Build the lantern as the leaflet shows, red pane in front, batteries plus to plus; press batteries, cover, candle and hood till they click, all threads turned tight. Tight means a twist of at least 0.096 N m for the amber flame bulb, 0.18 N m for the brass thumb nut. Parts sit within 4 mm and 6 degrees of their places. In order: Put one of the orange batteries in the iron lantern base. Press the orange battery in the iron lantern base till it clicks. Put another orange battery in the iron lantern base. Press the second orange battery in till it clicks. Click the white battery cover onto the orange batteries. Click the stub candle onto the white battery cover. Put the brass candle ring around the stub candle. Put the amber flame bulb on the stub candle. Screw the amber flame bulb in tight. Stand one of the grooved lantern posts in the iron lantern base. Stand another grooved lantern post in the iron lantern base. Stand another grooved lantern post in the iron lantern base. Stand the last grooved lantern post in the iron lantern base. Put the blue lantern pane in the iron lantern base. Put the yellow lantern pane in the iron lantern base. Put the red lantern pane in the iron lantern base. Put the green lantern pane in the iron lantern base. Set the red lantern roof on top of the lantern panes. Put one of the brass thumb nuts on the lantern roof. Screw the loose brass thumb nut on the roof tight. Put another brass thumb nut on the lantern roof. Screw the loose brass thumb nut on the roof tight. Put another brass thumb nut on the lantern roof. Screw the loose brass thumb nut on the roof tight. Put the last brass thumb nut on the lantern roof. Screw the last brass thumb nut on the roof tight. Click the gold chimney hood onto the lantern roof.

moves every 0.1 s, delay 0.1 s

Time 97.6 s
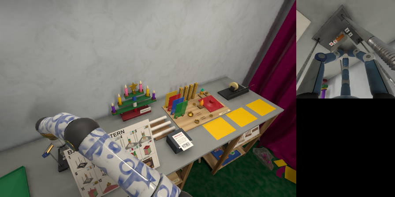C540 R382685364487597522429475566012t500485646i513507645m488507646e453589314

R502506501t500514492i485491491m516488489
Rt500512494i488493494m513490492
hold
hold
hold
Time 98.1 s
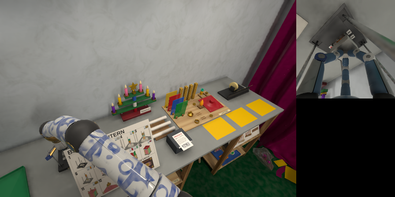C540 R382690365486597522429475566013t500485646i513507646m488507646e453591315

hold
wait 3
R500501500500501498500
R500501499500503497500
R500501498500503496500
R500500498501503496500
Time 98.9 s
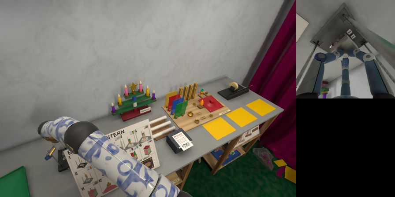C540 R383690364490597522430477568013t500485646i513507646m488507646e452593314

R500500499
hold
hold
hold
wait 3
R500503500
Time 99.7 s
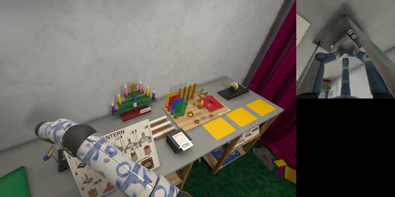C540 R383690364493597524431478569013t500485646i513507646m488507646e451594313

R500505500499500500500
R500507500
R501508500
R501510500
R500511500
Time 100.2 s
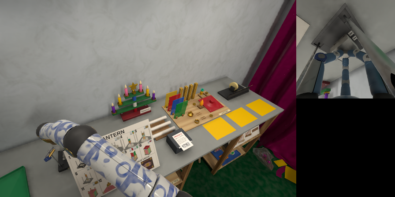C540 R383693364493597523431479569013t500485646i513507646m488507646e450596313

R500511501
R500510500
R500509500
R500508500
R500509500t500513493i487492493m515489491
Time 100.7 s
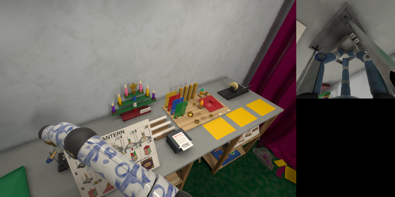C540 R382697364493597523431479569013t500485646i513507646m488507646e449599314

R500511500t500515492i485491491m517488489
R500512500t500516492i483490490m519487488
R500512500t500517491i482489489m520486486
Rt500515493i481489488m521488486
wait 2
R500506501t500523486i472483478m531482476
